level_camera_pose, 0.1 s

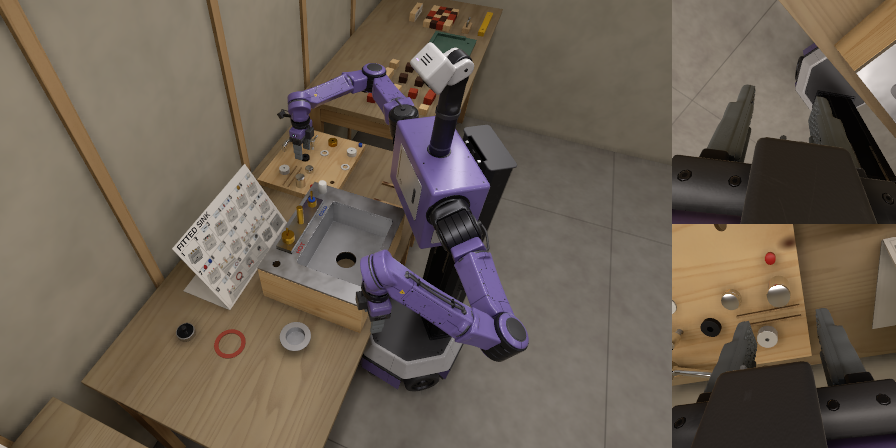R -127 1090 1308, 0 100 0, -41 0 -91, 56. L 94 996 547, 0 100 0, -20 0 98, 51. Base. Camera 1323, 0 76 65, 100 0 0
R468773577500600500459500409056 L523749387500600500480500598051 B500500500

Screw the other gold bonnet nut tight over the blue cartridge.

R473779593500600501490501400056 L524749387500600500480500598051
